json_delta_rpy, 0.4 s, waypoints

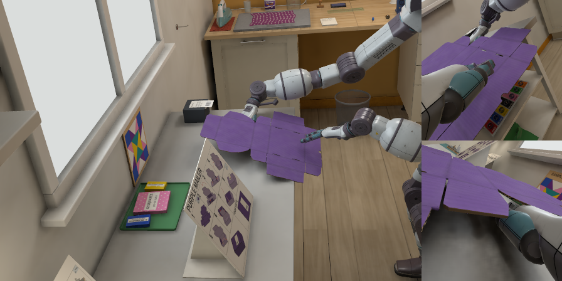R 826 -154 772, 16 31 -94, 42 84 34, 35, tips 73 128 92, 37 177 119, 6 189 126. L 451 67 815, 15 -9 -98, -84 52 -17, 33, tips 72 -128 92, 38 -177 120, 6 -186 131. Base. Camera 580 1923 1941, 17 -86 -48, -98 -13 -11

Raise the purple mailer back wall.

{"right": {"position": {"x": 0.9, "y": -0.1, "z": -1.9}, "rotation": {"roll": 0.1, "pitch": 0.2, "yaw": 0.0}, "grip": 0.29, "thumb": {"thumb_x": 0.1, "thumb_y": 0.0, "thumb_z": 0.0}, "index": {"index_x": 0.1, "index_y": -0.3, "index_z": 0.6}, "middle": {"middle_x": -0.6, "middle_y": 0.1, "middle_z": 0.7}}, "left": {"position": {"x": 77.7, "y": -34.2, "z": 4.6}, "index": {"index_x": 0.4, "index_y": 0.0, "index_z": -0.7}, "middle": {"middle_x": 0.0, "middle_y": -4.0, "middle_z": -5.2}}, "base": {"forward": 0.3, "left": -0.1, "turn_left": 0.0}}
